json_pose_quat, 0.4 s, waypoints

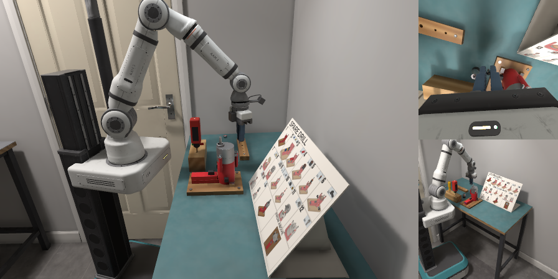R 501 157 156, 0 1 -100, 58 -82 0, 8. Camera 667 -790 564, -28 88 -39, 96 28 -5
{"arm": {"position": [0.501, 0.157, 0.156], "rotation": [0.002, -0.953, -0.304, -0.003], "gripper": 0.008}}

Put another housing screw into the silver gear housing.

{"arm": {"position": [0.507, 0.065, 0.196], "rotation": [0.002, -0.989, -0.147, 0.001], "gripper": 0.000}}
